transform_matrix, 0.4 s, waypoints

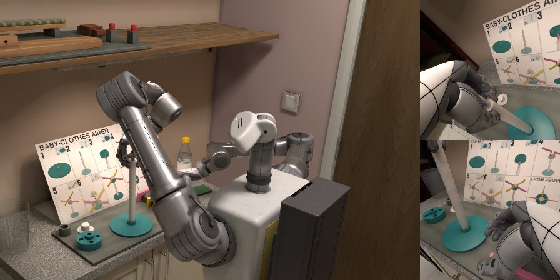R 488 -175 95, -10 64 -76, 99 15 0, 44, tips 14 21 134, 26 81 135, 6 81 135, -11 43 71. L 557 -51 256, 0 1 -100, -78 -62 0, 14, tips 16 -35 133, 26 -65 134, 7 -66 134, -11 -43 69. Base. Camera -482 1005 922, 53 -77 -36, -80 -59 8
right matrix: -0.116 0.989 -0.097 0.488 0.754 0.151 0.639 -0.175 0.647 0.001 -0.763 0.095; gripper: 0.044; thumb: 0.014 0.021 0.134; index: 0.026 0.081 0.135; middle: 0.006 0.081 0.135; ring: -0.011 0.043 0.071
left matrix: 0.621 -0.784 -0.001 0.557 -0.784 -0.621 0.009 -0.051 -0.007 -0.005 -1.000 0.256; gripper: 0.014; thumb: 0.016 -0.035 0.133; index: 0.026 -0.065 0.134; middle: 0.007 -0.066 0.134; ring: -0.011 -0.043 0.069
base: 0.000 0.000 0.000

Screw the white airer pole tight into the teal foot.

right matrix: -0.115 0.989 -0.097 0.488 0.756 0.151 0.638 -0.174 0.645 0.000 -0.764 0.095; middle: 0.006 0.082 0.135; ring: -0.011 0.043 0.072
left matrix: -0.235 -0.972 0.001 0.557 -0.972 0.235 0.006 -0.049 -0.006 0.000 -1.000 0.257; gripper: 0.000; thumb: 0.019 -0.068 0.118; index: 0.023 -0.048 0.128; middle: 0.006 -0.050 0.127; ring: -0.011 -0.043 0.064
